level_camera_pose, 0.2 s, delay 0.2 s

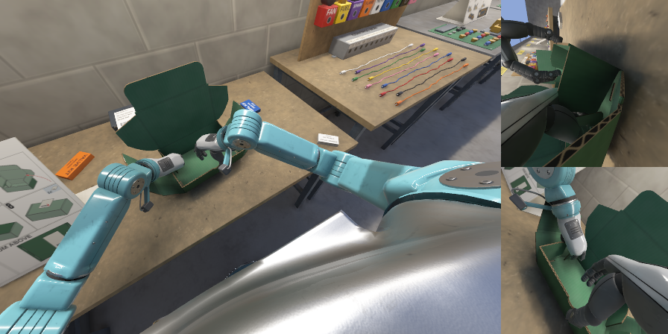R -127 444 323, -9 99 5, -86 -10 49, 58, tips 15 11 124, 21 84 125, 4 84 125. L -282 487 339, -44 73 52, -79 -5 -61, 0, tips 17 -39 124, 25 -52 126, 4 -51 124. Base. Head -28 56. Camera 522, 0 83 56, 100 0 0
R468611331491599505414490549058t500500500i500500500m500500500 L430622335456573552421495439000t500500500i500500500m500500500 B500500500 E500500

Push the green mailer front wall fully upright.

R468612331491599505414490549060t501498500m500501500 L430624334456574551421494439000t502478491i495515494m500502499
